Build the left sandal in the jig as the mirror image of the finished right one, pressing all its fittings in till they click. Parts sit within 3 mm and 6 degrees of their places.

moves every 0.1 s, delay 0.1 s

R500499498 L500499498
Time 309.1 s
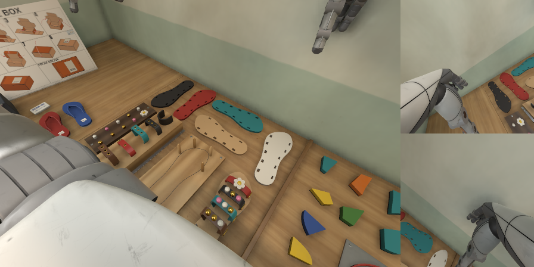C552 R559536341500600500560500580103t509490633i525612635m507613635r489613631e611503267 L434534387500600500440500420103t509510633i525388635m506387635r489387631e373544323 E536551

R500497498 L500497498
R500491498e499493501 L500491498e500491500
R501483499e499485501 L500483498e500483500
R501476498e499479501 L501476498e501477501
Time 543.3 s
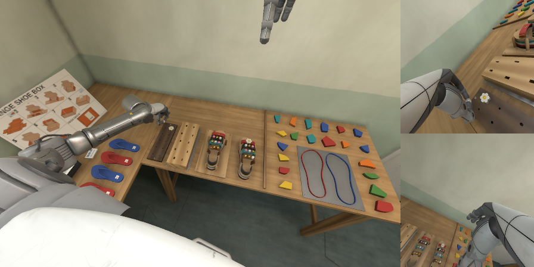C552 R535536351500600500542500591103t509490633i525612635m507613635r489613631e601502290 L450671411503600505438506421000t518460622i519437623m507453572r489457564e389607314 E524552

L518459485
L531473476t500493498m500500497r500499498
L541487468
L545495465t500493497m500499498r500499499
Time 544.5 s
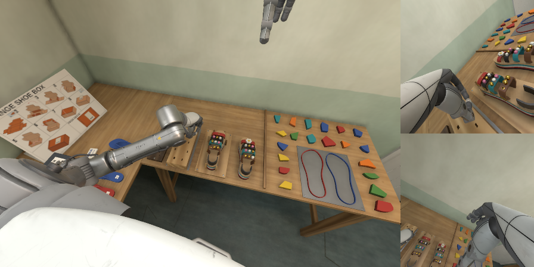C552 R534536351500600500542500591103t509490633i525612635m507613635r489613631e600502290 L499659373504600505438507422000t518460622i519437623m507451567r488453560e407627306 E524552

L538503470
L525509480
L513511489
L505506495
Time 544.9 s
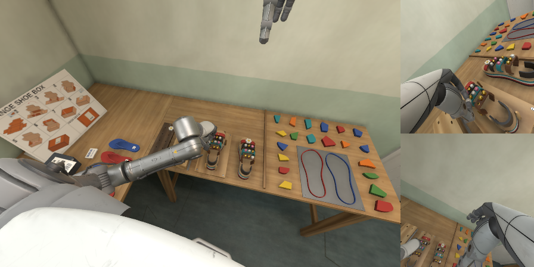C552 R534536351500600500542500591103t509490633i525612635m507613635r489613631e600502290 L510662364504600505438507422000t518460622i519437623m507451567r488453560e415632303 E524552

hold
hold
hold
hold
L502503497
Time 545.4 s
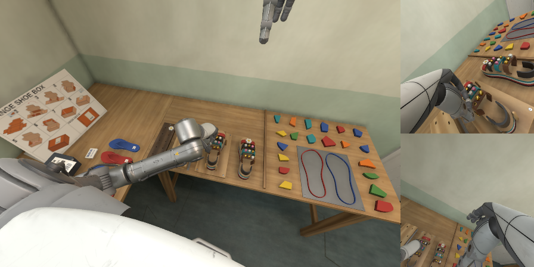C552 R534536351500600500542500591103t509490633i525612635m507613635r489613631e600502290 L511663364504600505438506422000t518460622i519437623m507451567r488453560e416633303 E524552

L504508496
L504510497
L502509498
L500505499
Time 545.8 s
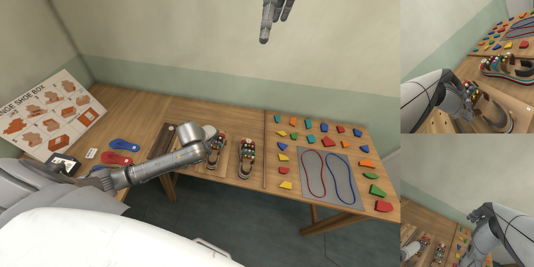C552 R534536351500600500542500591103t509490633i525612635m507613635r489613631e600502290 L512667363504600505438506422000t518460622i519437623m507451567r488453560e417634301 E524552

hold
hold
hold
Lt500496499i500503499
L501499499500501501500t500499500i500501500
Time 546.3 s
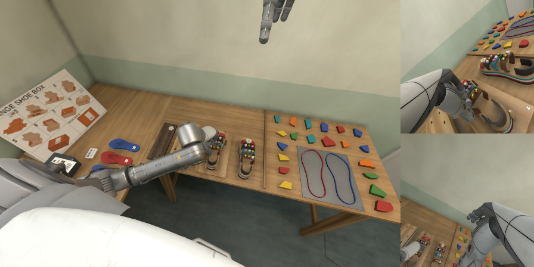C552 R534536351500600500542500591103t509490633i525612635m507613635r489613631e600502290 L512667363504600505438506422000t518460622i519437623m507451567r488453560e417634301 E524552

Lt500501500i500499500
L500499499500501500500
Lt500501499i500499499
L500499499500501500500t500501500i500499500
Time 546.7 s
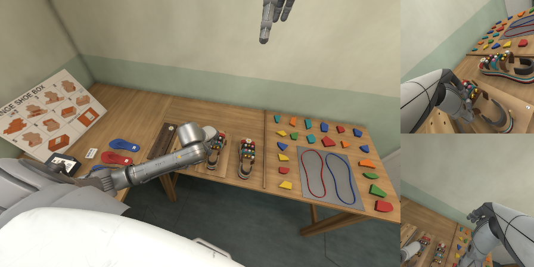C552 R534536351500600500542500591103t509490633i525612635m507613635r489613631e600502290 L512667363504600505437506423002t518462622i519436623m507451567r488453560e416633302 E524552

Lt499505500i499495500m500500501
L501497498501501500500t499509500i499492500m500501506r500502505
L501489498t498511500i498489500r501503507
L498480500500502500500t498512500i499489500m500500506r501503507
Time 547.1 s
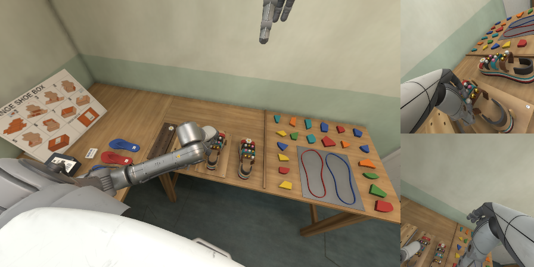C552 R534536351500600500542500591103t509490633i525612635m507613635r489613631e600502290 L512666363504600505436507424011t517468622i518430623m507452571r488454563e416633302 E524552

L487478510500506500500t498510500i499490500m500500506r500501506e482481521
L474483521500512500500t499507500i499494500m500501506r500501504e467470526
L464491530499516500500m500501505r500500503
L460496533499518500500
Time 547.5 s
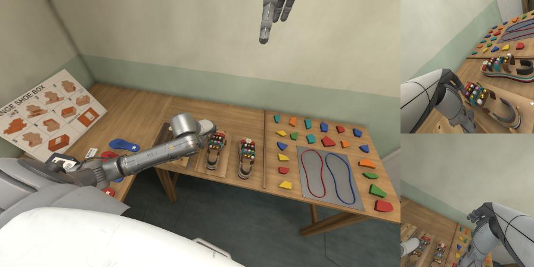C552 R534536351500600500542500591103t509490633i525612635m507613635r489613631e600502290 L505659369504600505427506432027t515479622i516418623m507453578r489457570e404622311 E524552

L459498534500519500500
L459498534500519500500
L459498534500519500500
L459498534500518499500
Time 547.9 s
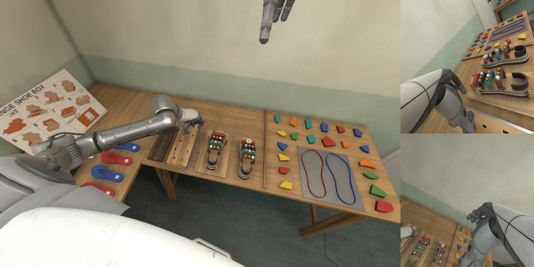C552 R534536351500600500542500591103t509490633i525612635m507613635r489613631e601502290 L488659384505600503411506454028t515480622i516418623m507453580r489456571e391602321 E524552

L459498534500518499500e493462522
L459498535500518500500e503474521
L460499534500518500500e512485520
L462503532500518500500
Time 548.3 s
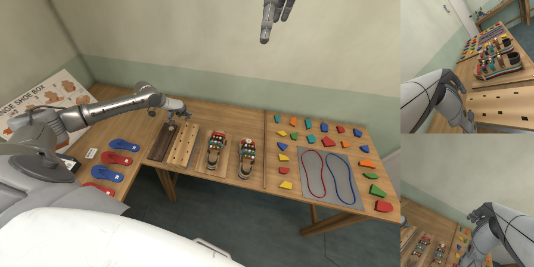C552 R535536351500600500542500591103t509490633i525612635m507613635r489613631e601502290 L471659399506600502402506479028t515480622i516418623m507453580r489456571e390589329 E524552

L470516524500515500500
L479529517500511500500
L489539508500506501500
L497541502
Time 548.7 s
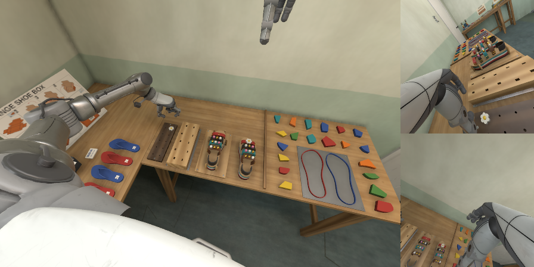C552 R535536351500600500542500591103t509490633i525612635m507613635r489613631e601502289 L459668409507600501400507498028t515480622i516418623m507453580r489456571e401594334 E524552

L500535498
L501526497
L500514498
L500504498
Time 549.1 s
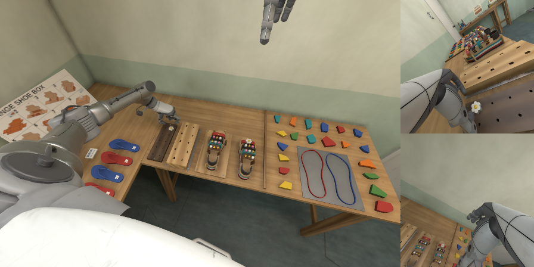C552 R535536351500600500542500591103t509490633i525612635m507613635r489613631e601502289 L459682409507600500400507499028t515480622i516418623m507453580r489456571e407600335 E524552

hold
hold
L501503498t500498500i500502500
L501508498500501500500t501495500i501505500
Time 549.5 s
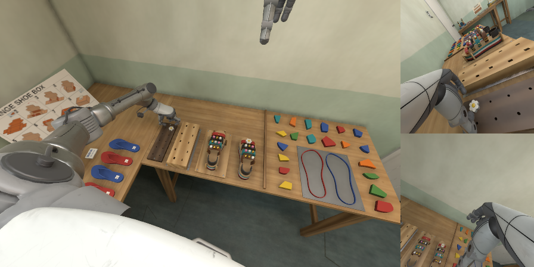C552 R534536351500600500542500591103t509490633i525612635m507613635r489613631e601502289 L459682409506600501400506499028t515480622i516418623m507453580r489456571e408600335 E524552

L502513499t501495500
L501514499t501496500i501505500
L501512498t500496500i500505500
L500507498t500496500i500505500
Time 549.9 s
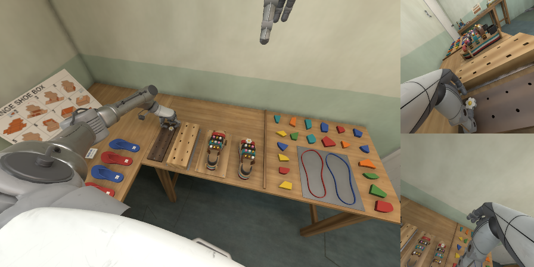C552 R535536351500600500542500591103t509490633i525612635m507613635r489613631e600502289 L459689409507600500400507500020t515475622i517424623m507453580r489456571e413603336 E524552

L501503498t501496500i501505500
Lt501496500i501505500
Lt501496500i501505500
Lt500501500i499500500
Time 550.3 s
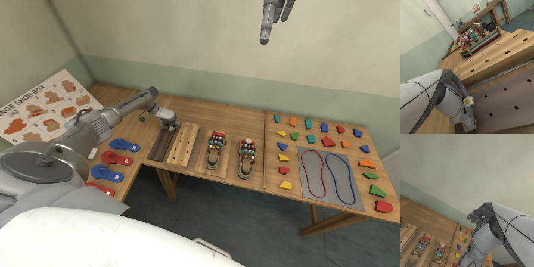C552 R534536351500600500542500591103t509490633i525612635m507613635r489613631e601502290 L459690410506600501400506500014t516471622i518429624m507453580r489456571e414603336 E524552

Lt500498500i500503499m500500499
Lt500495499i501505497m500500497r500500497
L500499498t500493499i501508497m500500496
L500496498t500493499r500500497
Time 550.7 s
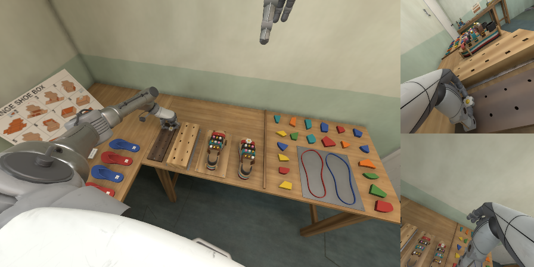C552 R534536351500600500542500591103t509490633i525612635m507613635r489613631e600502290 L459690410506600501400506500013t516471621i518430623m507453578r489456569e414603336 E524552

L500491498t500493499m500500497r500500497
L500484498t500492499m500500497r500500497
L501477498t500493499i501507498m500500497r500500497
L500465498t500493499m500500497r500499497e482484503
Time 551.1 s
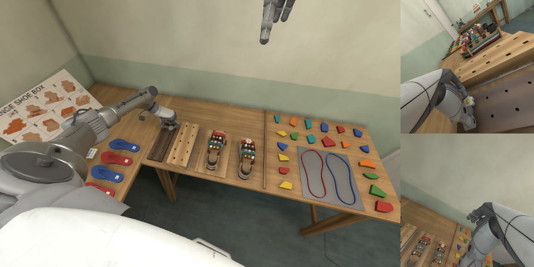C552 R534536351500600500542500591103t509490633i525612635m507613635r489613631e600502289 L459686409506600500400506500012t516470622i518431623m507453574r489456566e409601335 E524552

L501456498t500493498m500500497r500499497
L503452498
L508454496t500493498m500500497r500499497
L521462493499499500500
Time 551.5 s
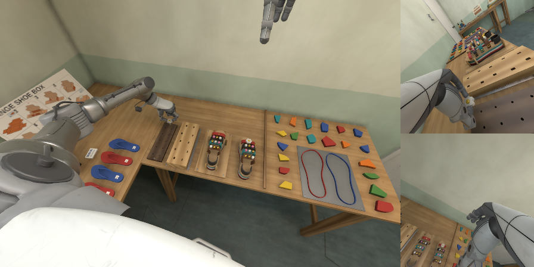C552 R535535351500600500542500591103t509490633i525612635m507613635r489613631e601502289 L460668409506600501400506500012t516470622i518431623m507453571r489455562e399592335 E524552

L536473489
L547485486t500493498m500499498r500499499
L551494486e516505507
L553498486500499499500t500493498m500499499e520507509
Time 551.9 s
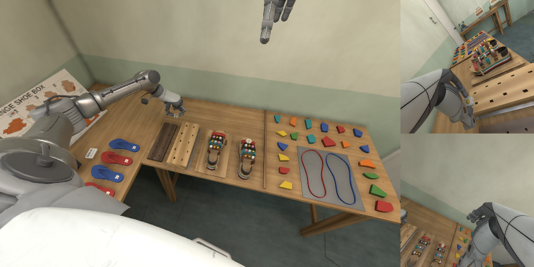C552 R535535351500600500542500591103t509490633i525612635m507613635r489613631e601502289 L475659405506600500400506499012t516470622i518431624m507452568r489454560e401591337 E524552

L552499485t500493498
L552498485t500493498
L552499484501499500500t500493498
L553498485t500493498
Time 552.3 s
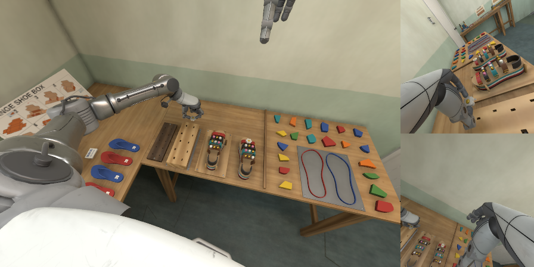C552 R534535351500600500542500591103t509490633i525612635m507613635r489613631e600502289 L497659399506600500400506498012t516470622i518431624m507452568r489454560e410595339 E524552

L552499485t500493498
L551500485t500493499
L546503486500499499500t500493499
L530511490t500493499
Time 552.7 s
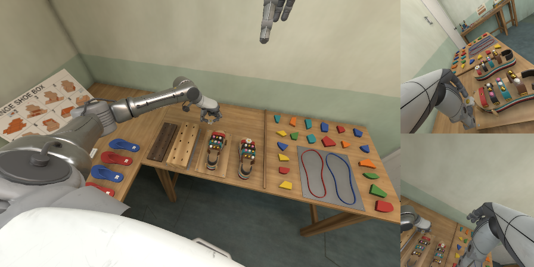C552 R534535351500600500542500591103t509490633i525612635m507613635r489613631e600502289 L518659393506600500400506497012t516470622i518431624m507452568r489454560e423600342 E524552

L513520495t500493498
L503524498501500500500t500493498
L500520499t499493498
L500511498t500493498i501508497
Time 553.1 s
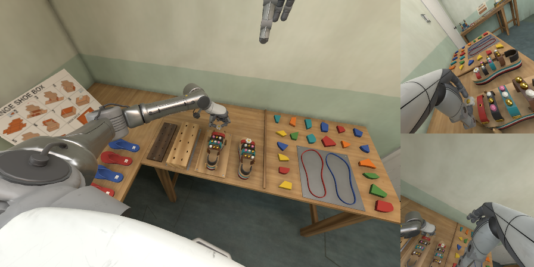C552 R534535351500600500542500591103t509490633i525612635m507613635r489613631e600502290 L524668392506600500400506496011t517469622i518431623m507452568r489454560e427604340 E524552

hold
hold
hold
L502500493
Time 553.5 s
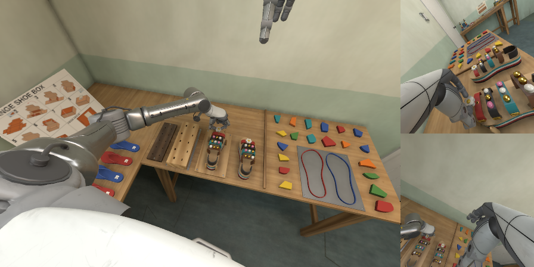C552 R534535351500600500542500591103t509490633i525612635m507613635r489613631e600502290 L524670392506600501400506496011t516469622i518431624m507452568r489454560e427605340 E524552

L503502489
L502504491
L501505495
L500507498
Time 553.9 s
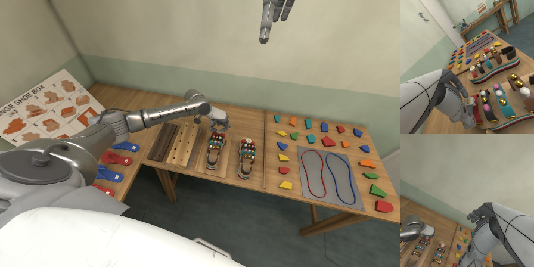C552 R534535351500600500542500591103t509490633i525612635m507613635r489613631e600502290 L524671389506600501400506496011t516469622i518431624m507452568r489454560e427606339 E524552

L500507499
hold
L501500498
Lt500493499i501507498
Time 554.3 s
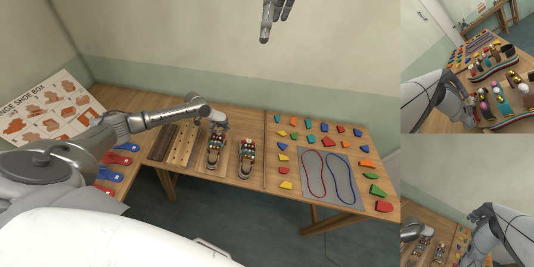C552 R534535351500600500542500591103t509490633i525612635m507613635r489613631e600502290 L524673389507600501400507496011t517469622i518432623m507452568r489454560e427607338 E524552

Lt500496499i501504498
Li500503499r500500501
Lt500499500i500501500r500500501
Lt500500499i500499500r500500499
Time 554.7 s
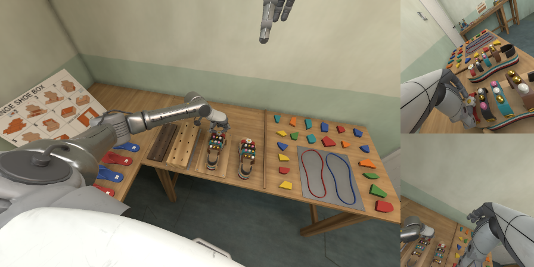C552 R534535351500600500542500591103t509490633i525612635m507613635r489613631e600502290 L524673389507600501400507496011t516469622i518432623m507452568r489454560e427607338 E524552

L501499498500501501500t500501500r500500499
Li500498500
L501499499500501500500t500501500
L500499499t499503500i499496500
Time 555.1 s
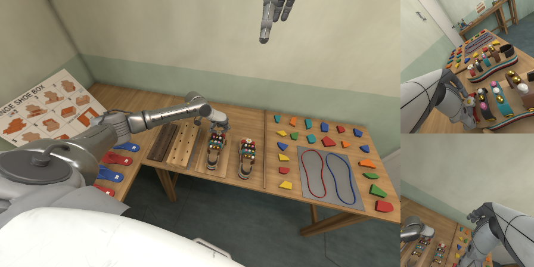C552 R534535351500600500542500591103t509490633i525612635m507613635r489613631e600502290 L524674389506600500400506497013t516471622i518431623m507452568r489454560e428607339 E524552

Lt499507500i499492500m500501504r500501504
L500498499501501500500t499510500i499490500m500501506r500503506
L500491499500501500500t499506500m500500507r500503507
L500483498499501499500t500502500m500500507r500502507
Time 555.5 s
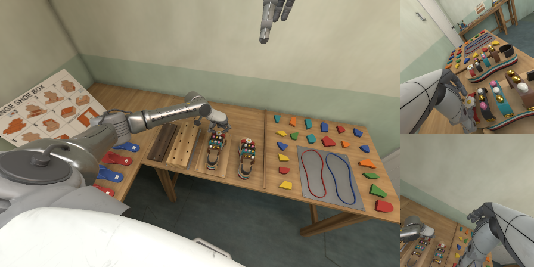C552 R534535351500600500542500591103t509490633i525612635m507613635r489613631e600502290 L524673389506600501400506498025t515479622i517422623m507453572r489456564e428606339 E524552

L499480498496501495500m500500506r500500505
L497483497494501492500m500501505r500500504
L497487498494501493500
L498491498495501494500m500500501r500500501
